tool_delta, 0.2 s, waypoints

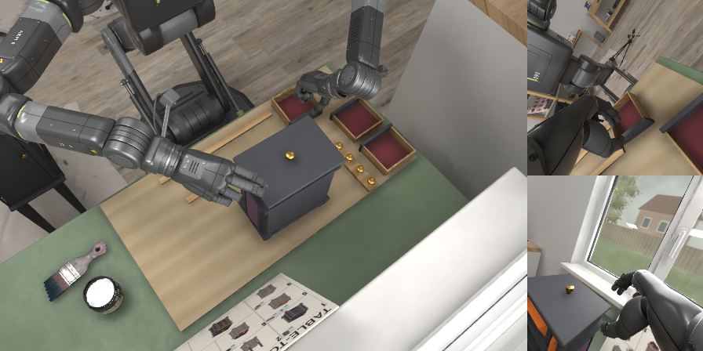R -26 799 362, 61 79 2, 71 -53 -47, 60, tips 15 9 125, 24 84 125, 7 84 126, -10 40 66, -22 39 59. L 129 1017 687, -21 97 -14, 54 0 -84, 24, tips 15 -27 125, 24 -66 125, 7 -67 126, -10 -40 66, -22 -39 60. Base. Camera 1887, 1 90 43, 100 -1 0

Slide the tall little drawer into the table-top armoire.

R501500500500500500501t500500500i500500500m500500500r500500500l500500500 L502500514500500500501t500500500i500499501r500500500l500500500 B500500500
